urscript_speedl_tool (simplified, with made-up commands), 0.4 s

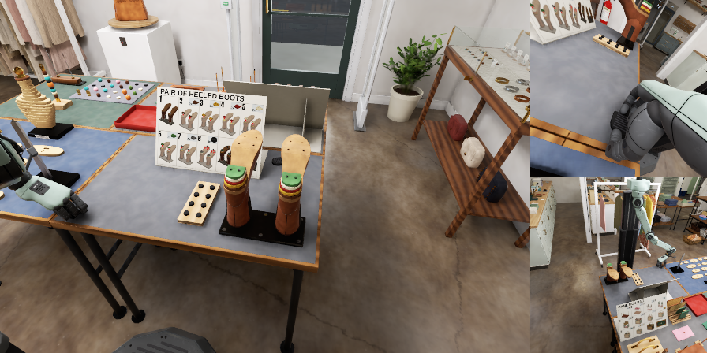R -627 712 651, 5 98 17, 95 0 -31, 22, tips 22 28 129, 22 85 130, 8 52 89, -13 49 79. Base. Camera 714, 0 65 76, 100 -1 0

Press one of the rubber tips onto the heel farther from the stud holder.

speedl(in_tool([0.000, 0.000, 0.000, 0.00, 0.00, 0.00]), a=5)
rq_move(239)
set_thumb([0.000, 0.016, -0.003])
set_index([0.002, -0.013, -0.003])
set_middle([0.000, 0.000, -0.017])
set_ring([0.000, 0.000, -0.012])
set_base([0.000, 0.000, 0.000])
